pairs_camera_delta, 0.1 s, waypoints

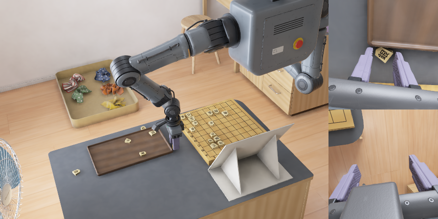R 415 -244 2165, -23 70 68, -43 -70 57, 94. L 48 158 1944, 7 80 59, -28 -55 78, 39. Base. Camera 1305, -7 -80 -59

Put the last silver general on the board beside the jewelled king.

R: position x=+0 y=+0 z=+1 rotation rx=-0.1 ry=+0.4 rz=+0.2 | L: position x=+1 y=+8 z=+6 rotation rx=+0.1 ry=+0.0 rz=+0.0 | base forward=+0 left=+0 turn_left=+0.0
